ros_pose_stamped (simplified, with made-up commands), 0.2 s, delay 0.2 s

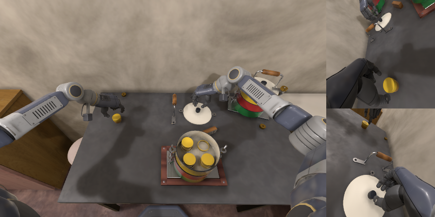R 612 -184 848, 0 1 -100, 44 90 0, 20, tips 15 29 124, 21 64 126, 4 64 125, -12 65 122, -27 66 109. L 559 238 844, 15 7 -99, -43 90 0, 34, tips 15 -13 124, 15 -81 126, 7 -44 74, -10 -40 66, -21 -39 59. Base. Head 0 50. Camera 112 0 1416, 64 0 -77, 0 -100 0
right_pose: {position: {x: 0.6115, y: -0.1841, z: 0.8481}, orientation: {x: -0.224, y: -0.975, z: -0.003, w: 0.002}}
right_gripper: {position: 0.0202}
right_thumb: {thumb_x: 0.0150, thumb_y: 0.0289, thumb_z: 0.1242}
right_index: {index_x: 0.0211, index_y: 0.0643, index_z: 0.1256}
right_middle: {middle_x: 0.0044, middle_y: 0.0639, middle_z: 0.1253}
right_ring: {ring_x: -0.0123, ring_y: 0.0646, ring_z: 0.1215}
right_little: {little_x: -0.0273, little_y: 0.0665, little_z: 0.1090}
left_pose: {position: {x: 0.5588, y: 0.2375, z: 0.8444}, orientation: {x: -0.218, y: 0.972, z: 0.020, w: 0.082}}
left_gripper: {position: 0.0345}
left_thumb: {thumb_x: 0.0151, thumb_y: -0.0128, thumb_z: 0.1243}
left_index: {index_x: 0.0152, index_y: -0.0805, index_z: 0.1256}
left_middle: {middle_x: 0.0066, middle_y: -0.0440, middle_z: 0.0744}
left_ring: {ring_x: -0.0097, ring_y: -0.0403, ring_z: 0.0659}
left_little: {little_x: -0.0209, little_y: -0.0386, little_z: 0.0592}
base: {forward: 0.0000, left: 0.0000, turn_left: 0.000}
head: {pan: 0.002, tilt: 0.871}

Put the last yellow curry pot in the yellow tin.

right_pose: {position: {x: 0.6114, y: -0.1840, z: 0.8482}, orientation: {x: -0.224, y: -0.975, z: -0.003, w: 0.002}}
right_gripper: {position: 0.0203}
right_thumb: {thumb_x: 0.0150, thumb_y: 0.0290, thumb_z: 0.1242}
right_index: {index_x: 0.0212, index_y: 0.0650, index_z: 0.1248}
right_middle: {middle_x: 0.0044, middle_y: 0.0639, middle_z: 0.1246}
right_little: {little_x: -0.0276, little_y: 0.0664, little_z: 0.1090}
left_pose: {position: {x: 0.5587, y: 0.2364, z: 0.8406}, orientation: {x: -0.222, y: 0.971, z: 0.021, w: 0.082}}
left_gripper: {position: 0.0351}
left_thumb: {thumb_x: 0.0152, thumb_y: -0.0128, thumb_z: 0.1243}
left_index: {index_x: 0.0152, index_y: -0.0813, index_z: 0.1256}
left_middle: {middle_x: 0.0067, middle_y: -0.0440, middle_z: 0.0736}
left_ring: {ring_x: -0.0098, ring_y: -0.0404, ring_z: 0.0661}
left_little: {little_x: -0.0214, little_y: -0.0391, little_z: 0.0585}
head: {pan: 0.001, tilt: 0.871}
